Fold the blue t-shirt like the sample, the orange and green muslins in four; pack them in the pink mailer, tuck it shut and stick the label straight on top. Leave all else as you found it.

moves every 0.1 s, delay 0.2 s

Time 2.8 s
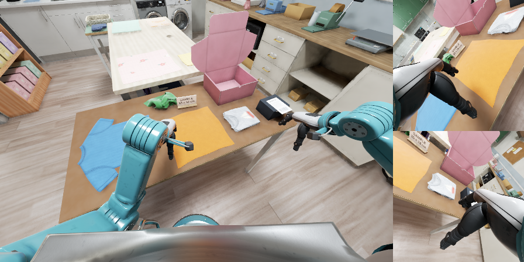C554 R592605323500600500499500600096t515488623i521606624m504606625e628575237 L481605317500600500501500400096t515512623i521394624m504394625e447610258 E500554

hold
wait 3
B504505507
B512515521
B521526536
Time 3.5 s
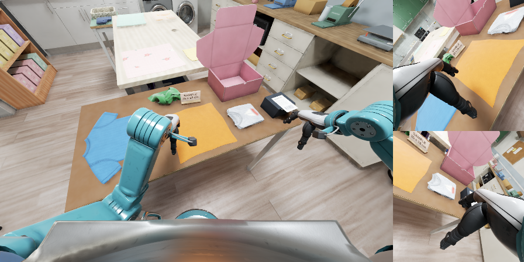C554 R593605323500600500499500600096t515488623i521606624m504606625e627575237 L481605318500600500500500400096t515512623i521394624m504394625e446610259 E500554

B529535549
B533542558
B535546562
B535546562
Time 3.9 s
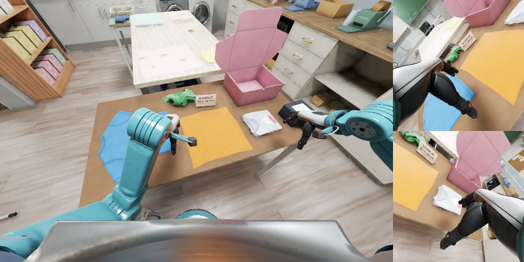C554 R593605323500600500499500600096t515488623i521606624m504606625e624575242 L481605317500600500500500400096t515512623i521394624m504394625e443610259 E500554

B533543558
B529537551
B522528540
B514517525
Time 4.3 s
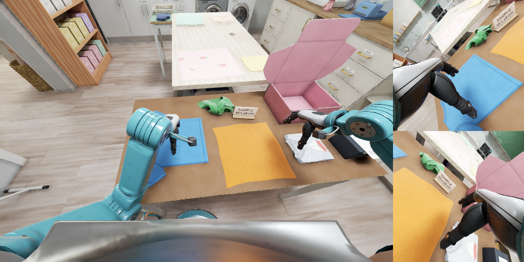C554 R593605322500600500500500600096t515488623i521606624m504606625e626575240 L481605317500600500500500400096t515512623i521394624m504394625e445610259 E500554

B506507510
hold
hold
hold
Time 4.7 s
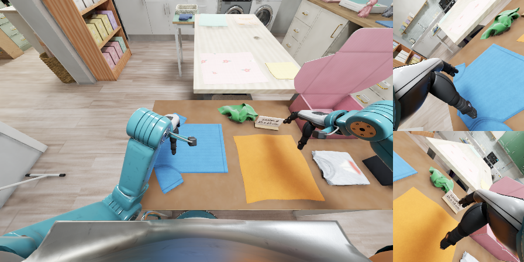C554 R593605322500600500500500600096t515488623i521606624m504606625e628575237 L481605317500600500500500400096t515512623i521394624m504394625e447610258 E500554

hold
hold
hold
R496500501500498500500t500502501i500498501m500497500 L499500503t500498501i500502501m500503500
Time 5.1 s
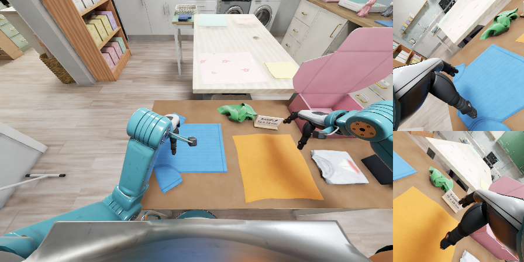C554 R593605323500600500499500600096t515488623i521606624m504606625e628575236 L481605317500600500500500400096t515512623i521394624m504394625e447610258 E500554

R491500503500495500500t500508501i500492501m500492500 L498500508t500492501i500508501m500508500
R486500506500492500500t500511501i500489501m500488500 L498501513t500489501i500511501m500512500
R482501508500489500500t500512500i500487500m500488500 L498501517t500488500i500513500m500512500
R478501509500486500500t500512500i500489500m500488500 L496501521t500488500i500511500m500512500
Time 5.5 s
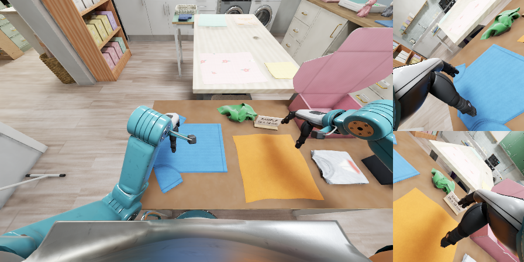C554 R590605324500600500493500600088t515495624i521598626m504599625e628575239 L481605320500600500500500400088t515505624i521402626m504401625e447609260 E500554

R475501510500484500500t500512500i500489500m500488500 L496502523t500488500i500511500m500512500
R474502511500484500500t500514500i500488500m500488500 L496503523t500486500i500512500m500512500e492494514
R475502512500484501500t500513500i500488500m500488500 L496503523t500487500i500512500m500512500e485493517
R475503513500484501500t500511500i500488500m500488500 L496504523t500489500i500512500m500512500e482492517
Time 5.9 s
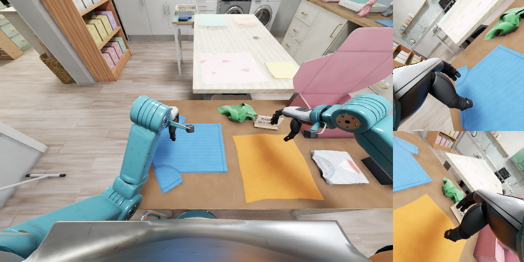C554 R580606328501600500472500596059t515510624i521583626m504584625e625577247 L479606330500600500500500400059t515490624i521417626m504416625e446607265 E500554

R474503513500484500500t500510500i500490500m500489500 L496504523t500490500i500510500m500511500e483491516
R475503512500484500500i500495500m500495500 L496505522i500505500m500505500e483491515
R476504512501484500500t500502500i500497500m500496500 L496506522t500498500i500503500m500504500e483490514
R476505513501484501500t500498500m500499500 L496506521t500502500m500501500e484490514
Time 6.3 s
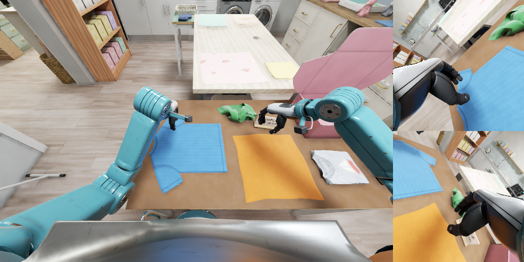C554 R568607334500600500447501585033t515523624i521571626m504571625e620581256 L477608340500600500500500400033t515477624i521429626m504429625e438603272 E500554

R476505513500484501500t500504499i500495499m500497499 L496506521t500496499i500505499m500503499e485489513
R476505513500484500500t500502500i500499500m500499500 L497507521t500498500i500501500m500501500e486489513
R476505514500484500500t500504500i500497500m500498500 L497507521t500496500i500503500m500501500e486488512
R477506514500484500500t500500501i500502500m500501500 L497508520t500500501i500498500m500499500e487488512
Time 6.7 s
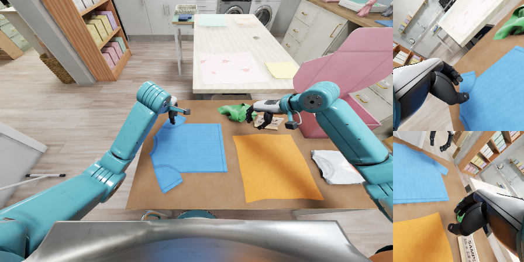C554 R557609339500600500429500570029t515525624i521568625m504569625e613583266 L476611349500600500500500400029t515475624i521432625m504431625e432598278 E500554

R477506514500484500500 L496508520e489489511
R477507514500484500500t500499500i500502500m500501500 L496509520t500501500i500498500e494492508
R478509515500484500500 L497510520
R478513515501484500500 L498513519
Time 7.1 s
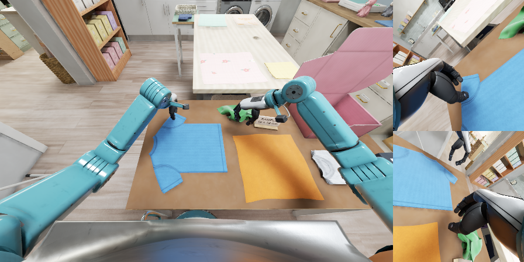C554 R548612345500600499414501551030t515524625i521569625m504570625e605584275 L474615358500600500501500400030t515476625i521431625m504430625e428594283 E500554

R478517515501484500500 L497515518
R479521516500484500500 L496518518
R479524516500484500500 L497521518
R479526517500484500500 L497524518
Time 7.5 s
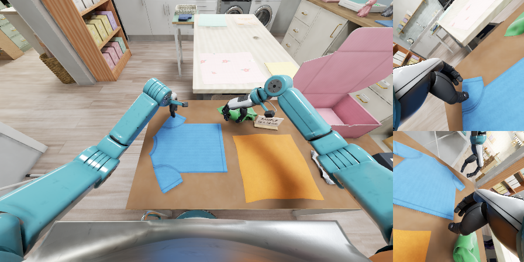C554 R540619351500600500405500532030t515524624i521569625m504570625e594584284 L473620365500600499501499400030t515476624i521431625m504430625e430592285 E500554

R480527517501485500500 L498525517
R482526516501486500500 L498523515
R484524514500488500500 L498520513
R488518511500491500500 L498515509
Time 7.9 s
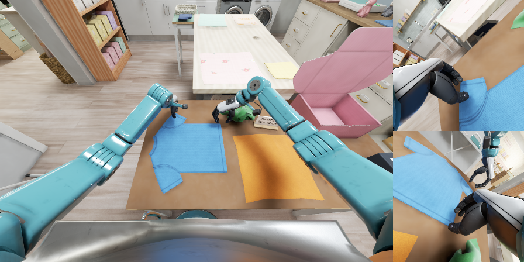C554 R531630358500600500401500510030t515524624i521569625m504570625e580581293 L472631372500600499501499400030t515476624i521431625m504430625e433591286 E500554

R492513507501494500500 L498511506
R497507503501497500500 L499506503
L500502501
hold
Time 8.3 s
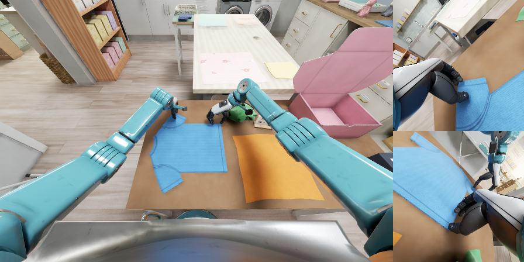C554 R527636361500600500400500500030t515524624i521569625m504570625e570577298 L471636375500600500500500400030t515476624i521431625m504430625e435591287 E500554

R500500500
hold
R500501500 L500501500
R500503499 L500504500
R500505499 L500506500
R500506499 L500506500
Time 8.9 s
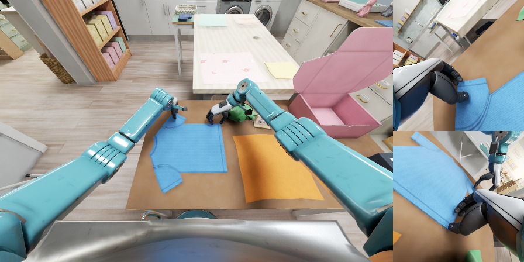C554 R527636361500600500400500500030t515524624i521569625m504570625e570577298 L471636375500600500500500400030t515476624i521431625m504430625e435591287 E500554

R500505499 L500505500
R500504500 L500505500
R500504500 L500504500
R500504500 L500503500
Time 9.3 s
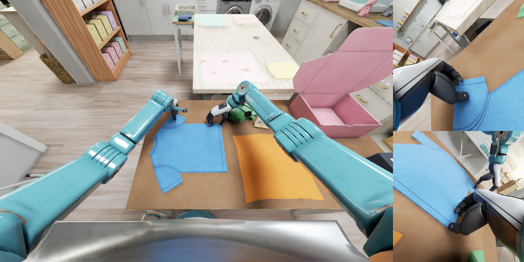C554 R527638361500600500400500500030t515524624i521569625m504570625e569578297 L471639375500600500500500400030t515476624i521431625m504430625e435591287 E500554

R500504500 L500503500
R500503500 L500504500
R500504500 L500504500
L500505500
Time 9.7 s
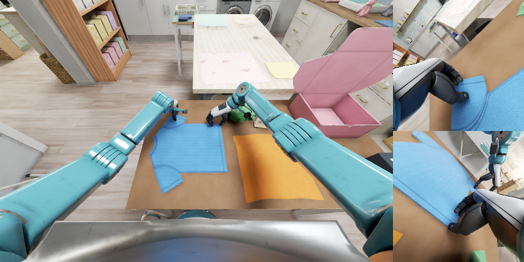C554 R527639361500600500400500500030t515524624i521569625m504570625e568577298 L471639376500600500500500400030t515476624i521431625m504430625e436591287 E500554

hold
hold
Rt499500500 Lt500499500m500500501
L500504499
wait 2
Rt499502500i500498500m500498500 Lt500497500i500502500m500503500
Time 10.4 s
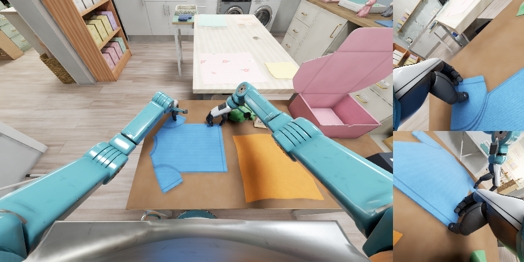C554 R527639361500600500400500500030t515524624i521569625m504569625e568577298 L471639376500600501500501400030t515476624i521431625m504431625e436591287 E500554

R499503500t500504500i500496500m500495500 L500504499t500495500i500504500m500505500
R498503500i500495500 L500504497t500495500m500505500
R497503499500499500500t500504500i500495500m500495500 Lt500495500i500504500m500505500
R497504499t500504500i500495500m500495500 L499504496t501495500i500504500m500505500
R497504500t500504500i500495500m500495500 L499504496i500504500m500505500
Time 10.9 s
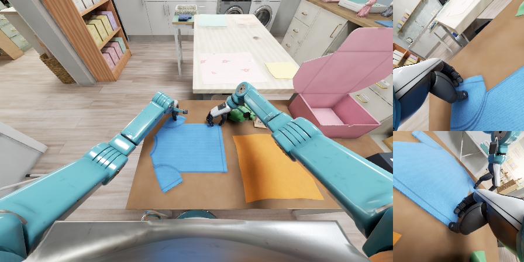C554 R526639361500600500400500500023t515527624i521565625m504565625e568577298 L471639375500600501500501400022t515472624i521434625m504436625e436592287 E500554

R497504500t500505500i500495500m500495500 L499504496t500495500i500505500m500505500
R497503499t500505500i500495500m500495500 L499505497t500496500i500505500m500505500
R497504499t500505500i500495500m500495500 L500505497t500496500i500505500m500505500
R498504500t500505500i500495500m500495500 L499505496t500495500i500505500m500505500
